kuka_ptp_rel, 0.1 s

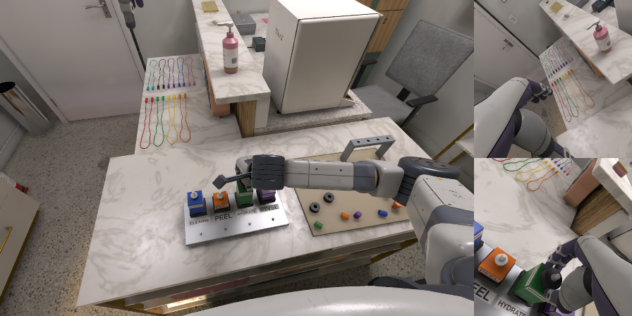R joints 50 43 -77 125 22 -84 75, 465 -111 133, 0 0 -100, 100 5 0, 24, tips 8 27 123, 25 64 125, 6 67 125, -10 43 56, -22 42 51. L joints 106 20 -65 78 66 -102 51, 620 81 560, 0 0 -100, -100 0 0, 96, tips 15 12 123, 21 -106 124, 4 -106 125, -13 -107 122, -28 -104 102. Torso joints 801. Base. Camera 125 -15 688, 62 -13 -77, -20 -98 0

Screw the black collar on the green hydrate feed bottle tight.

R: PTP_REL {A1 0.01, A2 0.25, A3 -0.04, A4 0.09, A5 0.17, A6 0.78, A7 -0.78}
R: GRIP(25.8)
R: SET_thumb({thumb_x -0.2, thumb_y -2.2, thumb_z 0.0})
R: SET_index({index_x -0.1, index_y 1.2, index_z 0.1})
R: SET_middle({middle_x -1.1, middle_y 2.1, middle_z 0.0})
